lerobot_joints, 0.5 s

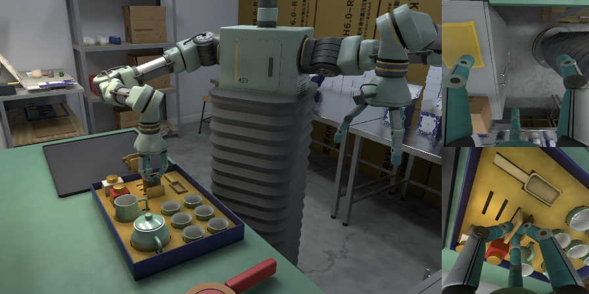R joints 67 42 -79 115 -146 116 153, 432 -188 977, 0 -2 -100, 51 86 -2, 2, tips 0 -13 146, 5 4 145, -6 4 145. L joints 123 75 -109 117 -118 121 -90, 376 404 1181, 0 0 -100, 0 -100 0, 142, tips 0 82 147, 71 -41 147, -71 -41 147. Torso joints 491. Base. Camera 1157 428 1456, -82 -43 -38, -47 88 0
{"right_j1.pos": 67.2, "right_j2.pos": 41.7, "right_j3.pos": -78.8, "right_j4.pos": 115.4, "right_j5.pos": -146.5, "right_j6.pos": 115.9, "right_j7.pos": 153.5, "right_grip.pos": 1, "right_thumb_x.pos": 0.0, "right_thumb_y.pos": -12.6, "right_thumb_z.pos": 146.3, "right_index_x.pos": 4.9, "right_index_y.pos": 4.2, "right_index_z.pos": 145.2, "right_middle_x.pos": -6.3, "right_middle_y.pos": 4.2, "right_middle_z.pos": 144.6, "left_j1.pos": 123.2, "left_j2.pos": 75.3, "left_j3.pos": -109.1, "left_j4.pos": 117.2, "left_j5.pos": -118.4, "left_j6.pos": 121.2, "left_j7.pos": -90.1, "left_grip.pos": 100, "left_thumb_x.pos": 0.0, "left_thumb_y.pos": 82.0, "left_thumb_z.pos": 146.6, "left_index_x.pos": 71.1, "left_index_y.pos": -41.0, "left_index_z.pos": 146.5, "left_middle_x.pos": -71.1, "left_middle_y.pos": -41.0, "left_middle_z.pos": 146.5, "t1.pos": 490.6, "forward.pos": 0.0, "left.pos": 0.0, "turn_left.pos": 0.0}

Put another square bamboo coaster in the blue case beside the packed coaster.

{"right_j1.pos": 66.1, "right_j2.pos": 41.7, "right_j3.pos": -79.2, "right_j4.pos": 114.8, "right_j5.pos": -147.1, "right_j6.pos": 114.7, "right_j7.pos": 153.1, "right_grip.pos": 0, "right_thumb_x.pos": 0.0, "right_thumb_y.pos": 1.2, "right_thumb_z.pos": 139.0, "right_index_x.pos": -9.8, "right_index_y.pos": -5.4, "right_index_z.pos": 134.3, "right_middle_x.pos": 7.5, "right_middle_y.pos": -4.1, "right_middle_z.pos": 134.7, "left_j1.pos": 123.2, "left_j2.pos": 75.3, "left_j3.pos": -109.1, "left_j4.pos": 117.2, "left_j5.pos": -118.4, "left_j6.pos": 121.2, "left_j7.pos": -90.1, "left_grip.pos": 100, "left_thumb_x.pos": 0.0, "left_thumb_y.pos": 82.0, "left_thumb_z.pos": 146.6, "left_index_x.pos": 71.1, "left_index_y.pos": -41.0, "left_index_z.pos": 146.5, "left_middle_x.pos": -71.1, "left_middle_y.pos": -41.0, "left_middle_z.pos": 146.5, "t1.pos": 490.6, "forward.pos": 0.0, "left.pos": 0.0, "turn_left.pos": 0.0}
